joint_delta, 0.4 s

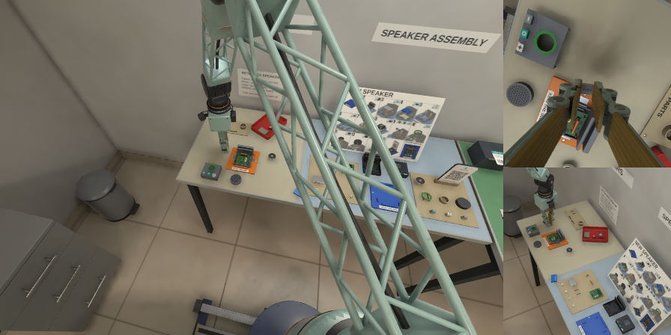R joints -37 59 93 0 28 110, 707 508 81, 1 1 -100, 96 28 1, 19. Torso joints 282. Base. Camera 50 226 901, 57 13 -81, 23 -97 0

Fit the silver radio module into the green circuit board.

R518486533501488124495 B500500500
